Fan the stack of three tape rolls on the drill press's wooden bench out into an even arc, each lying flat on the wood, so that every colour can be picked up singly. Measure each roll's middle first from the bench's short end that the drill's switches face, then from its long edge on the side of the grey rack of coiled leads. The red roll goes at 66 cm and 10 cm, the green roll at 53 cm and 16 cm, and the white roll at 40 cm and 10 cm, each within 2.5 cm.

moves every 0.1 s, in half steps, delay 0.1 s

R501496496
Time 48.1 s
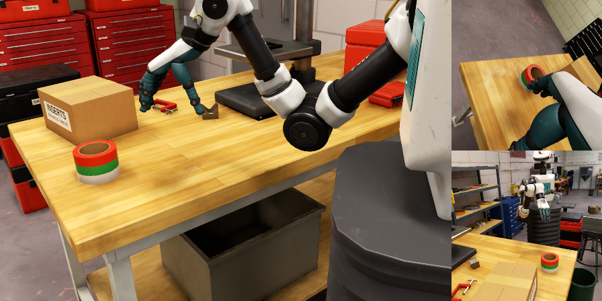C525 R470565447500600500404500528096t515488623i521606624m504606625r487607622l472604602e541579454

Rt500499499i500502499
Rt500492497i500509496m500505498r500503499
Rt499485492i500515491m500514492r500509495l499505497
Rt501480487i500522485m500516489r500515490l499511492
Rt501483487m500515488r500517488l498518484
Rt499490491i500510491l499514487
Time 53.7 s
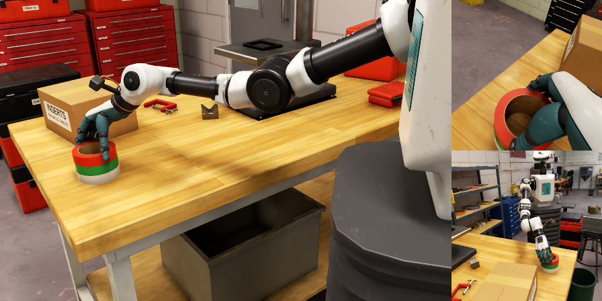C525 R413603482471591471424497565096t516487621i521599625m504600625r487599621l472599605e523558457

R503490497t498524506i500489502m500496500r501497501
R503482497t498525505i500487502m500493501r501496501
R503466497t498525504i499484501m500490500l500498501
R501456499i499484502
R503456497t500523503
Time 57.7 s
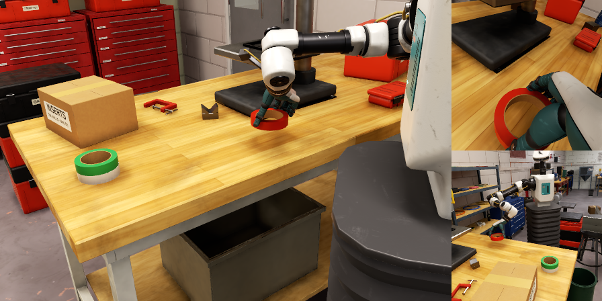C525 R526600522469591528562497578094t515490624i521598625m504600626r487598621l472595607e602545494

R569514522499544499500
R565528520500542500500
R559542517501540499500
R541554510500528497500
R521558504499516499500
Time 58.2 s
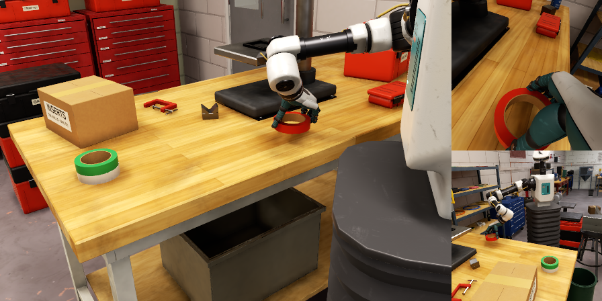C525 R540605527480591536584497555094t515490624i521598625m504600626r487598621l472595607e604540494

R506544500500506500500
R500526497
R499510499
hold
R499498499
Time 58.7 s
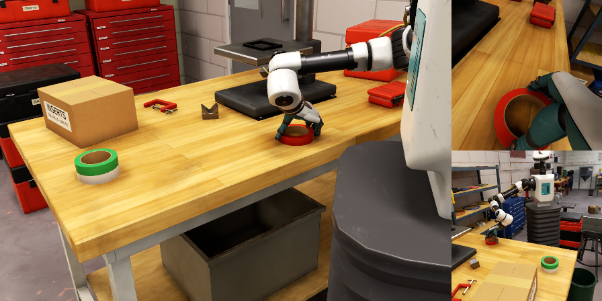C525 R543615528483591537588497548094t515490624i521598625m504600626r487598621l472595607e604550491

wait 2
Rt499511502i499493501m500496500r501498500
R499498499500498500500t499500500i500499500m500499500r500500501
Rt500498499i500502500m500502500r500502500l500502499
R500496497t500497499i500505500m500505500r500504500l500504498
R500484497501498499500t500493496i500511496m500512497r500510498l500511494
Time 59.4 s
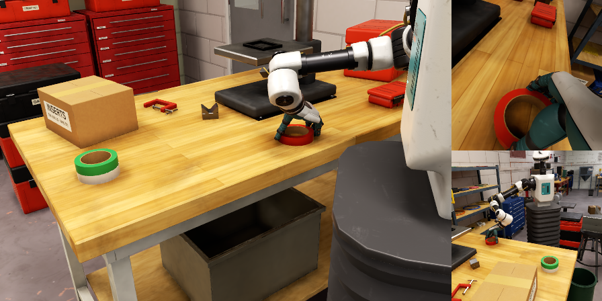C525 R543615528482591537587497549096t515488623i521599625m504601625r487599622l472595607e604550491

R500468497501496499500t500486492i500517491m500513494r500516494l499520487
R493444496500490500500t499489493i500514492m500512493l499518488
R480430491500482500500t499494496m500508495r500511495
R458436483500472500500t500499499
R437454475500464500500
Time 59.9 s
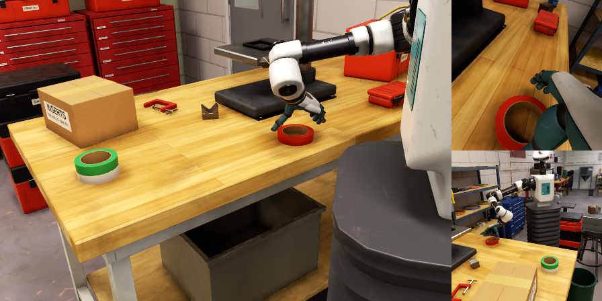C525 R542606527480591536584497555096t515475616i521617617m504617619r487616616l472613596e604539495

R427474474500458500500
R424488474501456501500
R428496475501456501500
R429498474501456501500
R431496475500456500500
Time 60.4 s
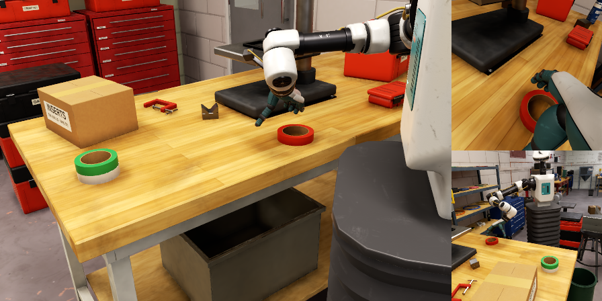C525 R526601521469591528561497579096t515476616i521618617m504619618r487619615l472614595e602544494

R432496474500456500500
R434498475501458501500
R435498477501458501500
R435498477501456501500
R434498475500456500500
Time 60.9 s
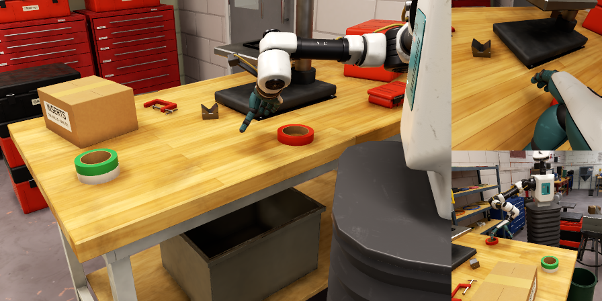C525 R511600516462591517533496594096t515476616i521618617m504619618r487619615l472614595e600552491

R431498475499456501500
R429496474500456503500
R428496475500458503500
R427498474501458501500
R422498473501456501500
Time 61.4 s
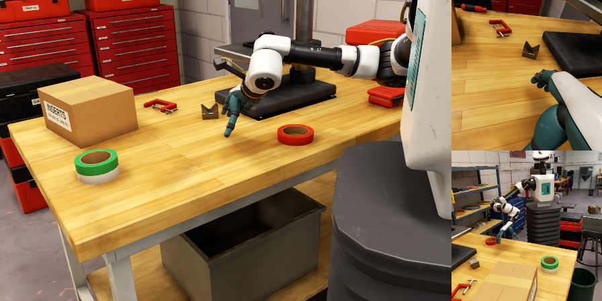C525 R495600510458591502497496600096t515476616i521618617m504619618r487619615l472614595e595560488

R420498470501456501500
R413496468499456501500
R408496467499458501500
R397496464500458503500
R391498461501460501500
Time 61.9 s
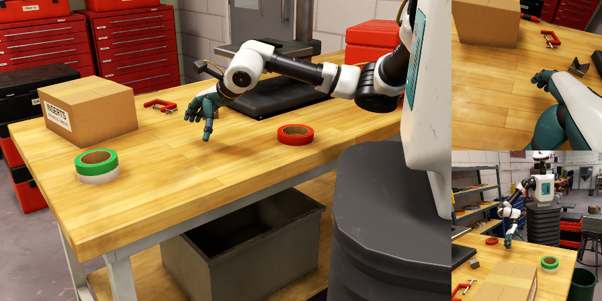C525 R473600503460591485459497591096t515476616i521618617m504619618r487619615l472614595e582571481

R386498458501464501500
R383498458501468501500
R382496457500474503500
R384496457499480501500
R384496457500484500500
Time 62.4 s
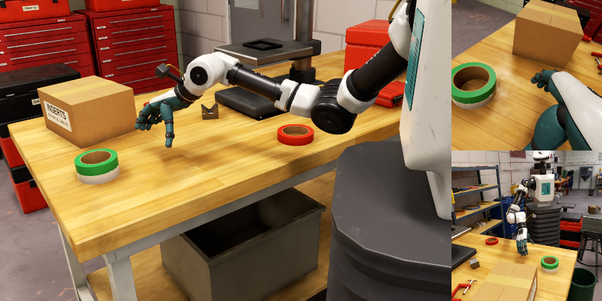C525 R449601494465590475436496577096t515476616i521618617m504619618r487619615l472614595e555576469

R386496458501490501500
R394496461501494501500
R408496464501496501500
R434496473
R459498484
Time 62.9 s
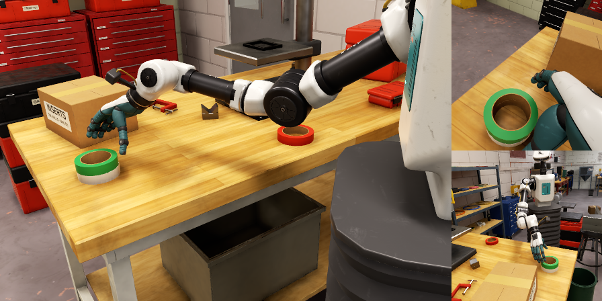C525 R421601484467590470428496569096t515476616i521618617m504619618r487619615l472614595e530565459

R482498493
hold
hold
hold
R503504497
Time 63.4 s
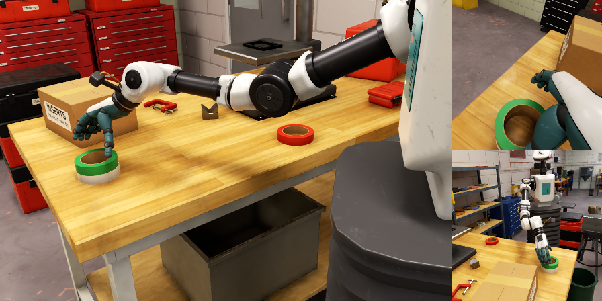C525 R413601482467590471427496568096t515476616i521618617m504619618r487619615l472614595e524560457

R503512497
R503526497
R503532497
R503530497
R503520497
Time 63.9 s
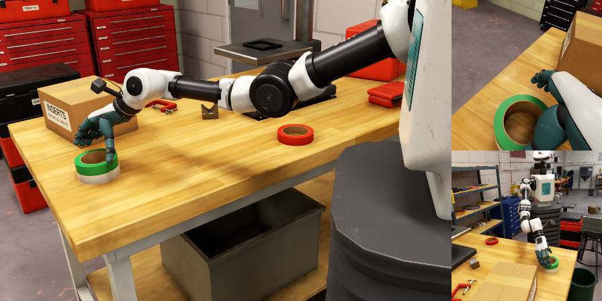C525 R413604482467590471427496569096t515476616i521618617m504619618r487619615l472614595e524560456

hold
hold
hold
R501498496t500502502i500495504m500494504r501492504l500494504
R500500494t500512507i500489507m500488507r501486507l500489508
Ri500488507m500488507r500487506l500488508
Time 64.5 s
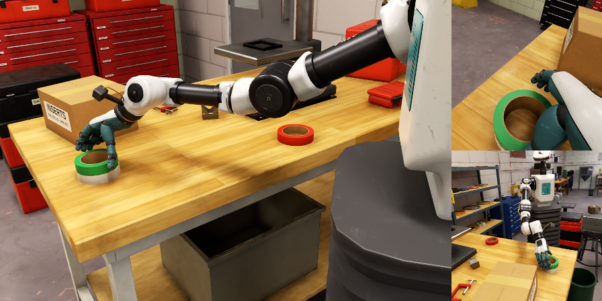C525 R414609482467590471427496569096t515476616i521617617m504618619r487618616l472613596e524560456

Rt500510505i500485506m500488504r500489503l500488507
R503496497t500514503i500487503m500488501r500489501
Rt500512502i500490501m500488500r500488500
Rt500502500i500499500m500501500r500495500l501500500
R503494497t500507502i500497501m500500501r500499500l500501499
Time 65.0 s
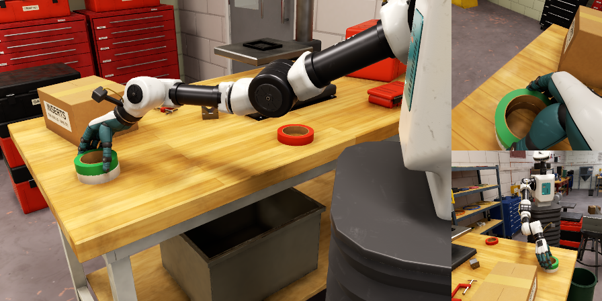C525 R413609481467590471427496569094t515490623i521599625m504600625r488598621l472596607e524560456

R503488497t500518504i500493502m500498501r500498500
R503480497t500524504i500488502m500494500r500497501
R503466497r501496501
R503456497t499524504i499483502m500490500r501495501l499500500
R503458497r501496501
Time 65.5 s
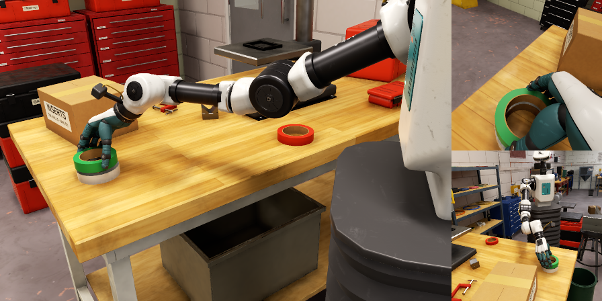C525 R413606481467590471427496569093t516492624i521599625m504601625r487599621l473593608e524561456

R503468497i499484501
R501480496i500485501
hold
Rr501498500
hold
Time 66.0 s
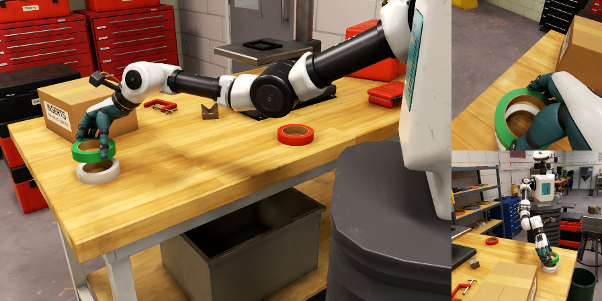C525 R413601481467590471427496569094t515490624i521598625m504601625r487598622l473591608e525561456

hold
R513496502500502500500
R527496507500504500500
R552496519500508500500
R572494527500512500500
R593496535500516500500
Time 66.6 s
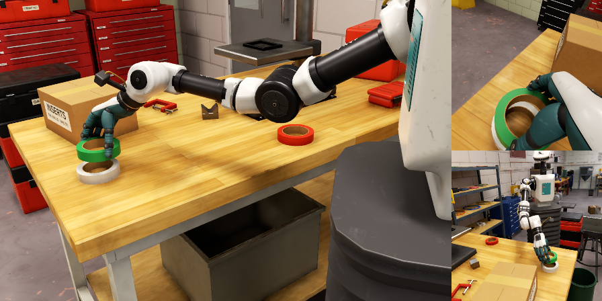C525 R416601482467590471429496570094t515490624i521598625m504601625r487599622l472592608e529565458

R606496539500520500500
R613496540500524500500
R614496542500526500500
R611496542500528500500
R611498542499530499500
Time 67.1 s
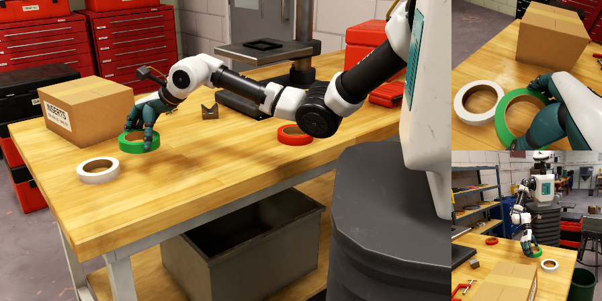C525 R442600493462590478443495582094t515490624i521598625m504601625r487599622l472592608e551577466

R611496542499532499500
R613496543500532500500
R613496543500532500500
R613498543500532500500
R613496543499530499500
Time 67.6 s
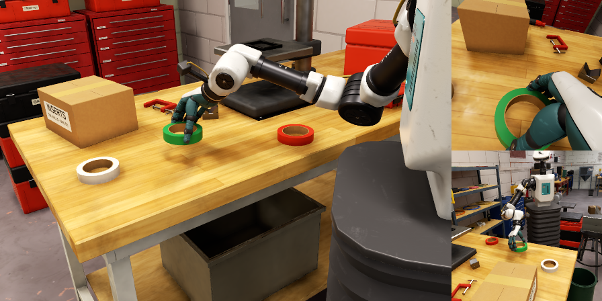C525 R468601504457590489465495594094t515490624i521598625m504601625r487599622l472592608e577574478

R613496543500528500500
R610498543500528500500
R609506542500526500500
R599522538499522499500
R586540533499518499500
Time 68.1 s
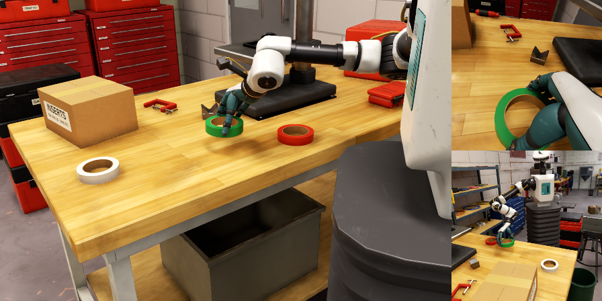C525 R495601515455589499489495599094t515490624i521598625m504601625r487599622l472592608e600552491

R556554520
R530556510501506499500t499524504i499485502r501497500
R508544500
R500528500
R499510499r502496501
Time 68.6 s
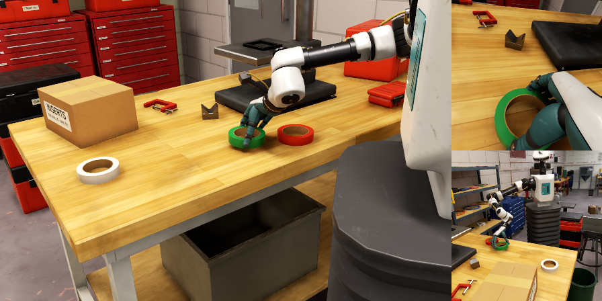C525 R508612520456590502497496600094t515490624i521598625m504601625r487599621l472592608e605545493

hold
hold
hold
hold
hold
R497500500
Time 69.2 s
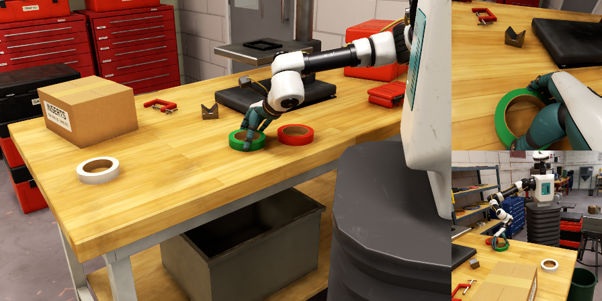C525 R508615520456590503497496600094t515490624i521598625m504601625r488599622l472592608e606547492

hold
hold
Rr501497500
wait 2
R497498500500498500500t500512503i499493501m500496500r500498500l500501500
R497498500500496500500t501500500i500499500m500499500r500500501l500501500
Rt500498499i500502500m500502500r500502500l500502499
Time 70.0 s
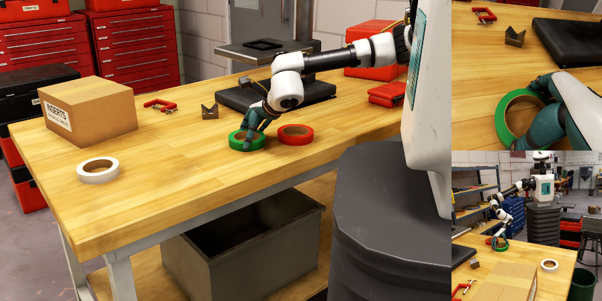C525 R508615520456590502497496600094t515490624i521598625m504601625r488599621l472592608e605547492

R499496496t499497499i500501501m500504500r500505500l500503499
R500486497t499492496i500511497m500511497r500513497l500508496
R500472494t500487492i500518491m500516492r500517494l500521488
R494450494500496500500t500490493m500512493r500514493
R482434490500494500500t499495496i500509494m500507496
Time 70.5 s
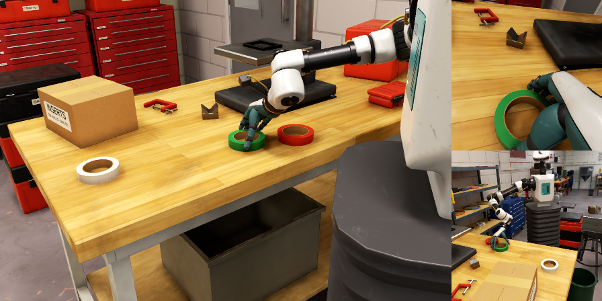C525 R508613520456590501495496600096t515481620i521609622m504611622r488611619l473600605e605544493

R449434480501488501500t500499499
R420450467501482501500l499504497
R398472457500476500500l499504497
R391488455500472500500
R387496454500470503500
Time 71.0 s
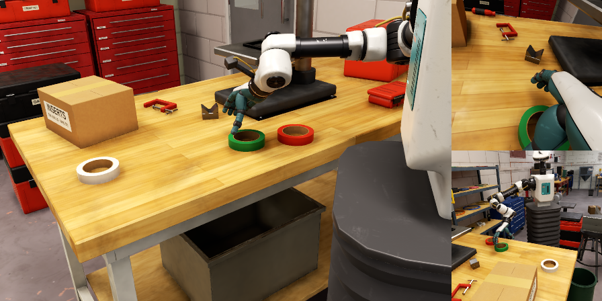C525 R497601516456590498486496599096t515476616i521618617m504618618r487619614l472613596e600551492

R387498454500470503500
R390496454501470501500
R390496454501470501500
R391498455500470503500
R391498455500472503500
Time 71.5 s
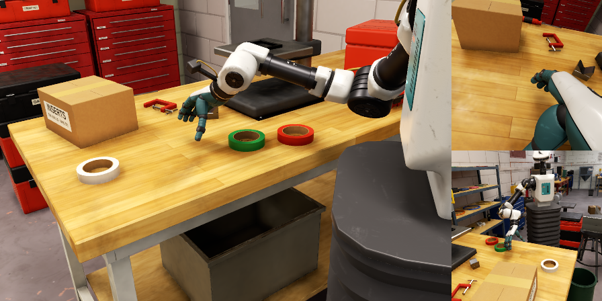C525 R468601504458589486460496592096t515476616i521618617m504618618r487619614l472615594e577573478

R393498454500474503500
R393496454501476501500
R393498454500478503500
R393500457500480503500
R393508457500482503500
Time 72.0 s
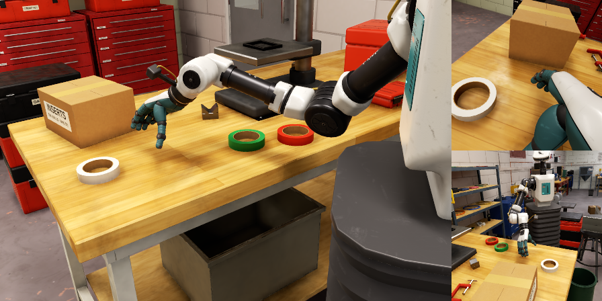C525 R442601493461589476441496581096t515476616i521618617m504618618r487619614l472615594e552576466

R397514458501486501500
R407520460501490501500
R422520467501492501500
R446516477
R468510484501498501500
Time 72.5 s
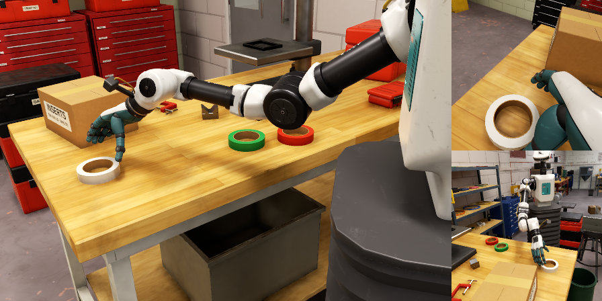C525 R418605483463588471432495573096t515476616i521618617m504618618r487619614l472616594e530566457

R487504493
hold
hold
hold
hold
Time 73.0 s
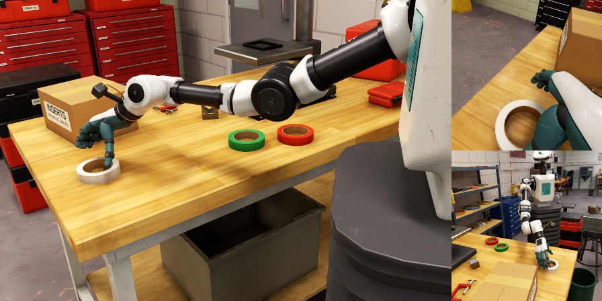C525 R413607482463588471431495572096t515476616i521618617m504618618r487619614l472616594e525562456

hold
R506494497
hold
hold
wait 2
R503504497
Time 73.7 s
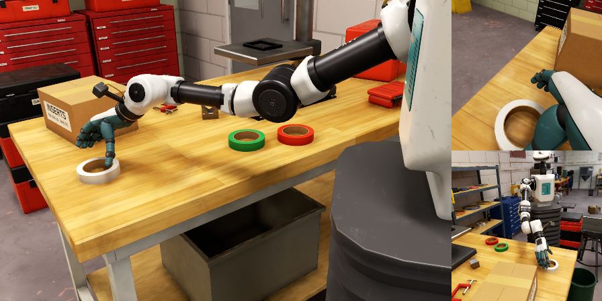C525 R413606482463588471431495572096t515476616i521618617m504618618r487619614l472616594e526563456

R503512497
R501526496
R501534496
R501530496
R501520499
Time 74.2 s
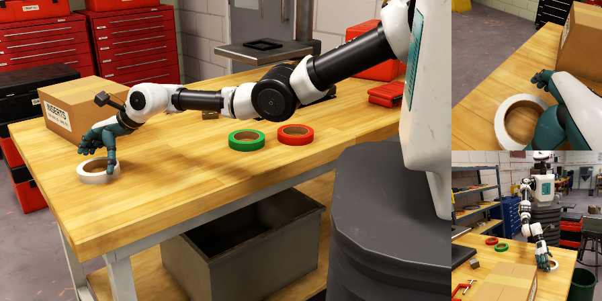C525 R413613482463588471431495572096t515476616i521618617m504618618r487619614l472616594e525562455

R501508499
hold
hold
hold
R504496496500498500500t500507505i500490507m500488507r500489507l500489508
Rt500511507
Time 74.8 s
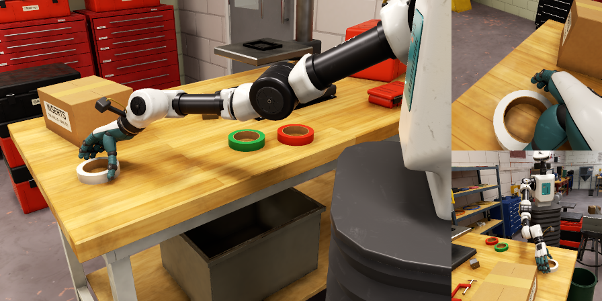C525 R413615482463588471431495572096t515476616i521618617m504618618r487618614l472615594e524561455

Ri500487507m500488505r500489506l500489508
R503496497500502500500t500508504i500484504m500488502r500488502l500491505
Rt500514502i500487502m500489500r500489501l500493504
Rt500512502i500489500m500488500r500487500l501494503
Rt500504501i500500501m500499500r500495500
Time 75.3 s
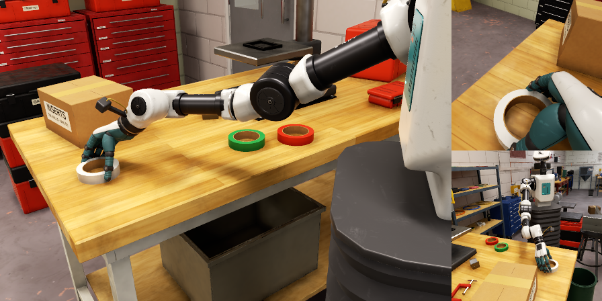C525 R414615482463588471431495572095t515489623i521598625m504600625r488599622l472599605e525562455

Rt500511503i500496502m500497501r500498500
R503488497t499522505i500491503m500495501r500498500
R503480497t499525505i499488502m500494501
R503464497t500526504i499485501m500490500r500496501l500498501
R503456497i499484501m500489500r501496501l500497501
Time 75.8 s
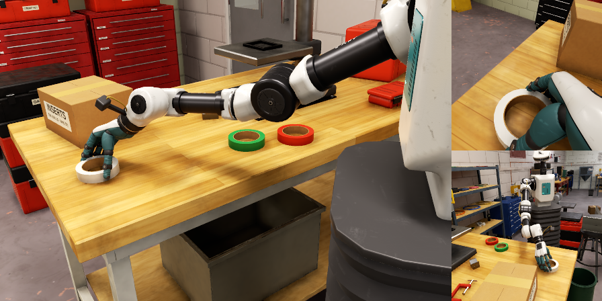C525 R414614482463588471431495572095t515491624i521599626m504601625r487598621l473597606e525562455

R503456497
R503468497t499525504
R501482496
hold
R501494496
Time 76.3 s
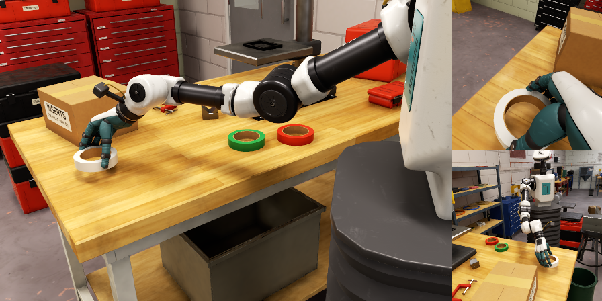C525 R414607482463588471431495572094t515490624i521598625m504600625r487597622l473594607e526563456

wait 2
R513492499
R525486500
R549478505
R572470508
R596470509500498500500
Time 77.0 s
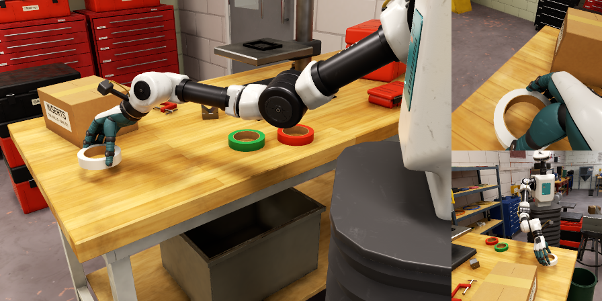C525 R418605482463588471431495572094t515490624i521598625m504600625r487597622l473594607e530567457

R610474509
R619484509500496500500t498525504m501490500r501497500
R619490509
R619496509
R619496509497496500500
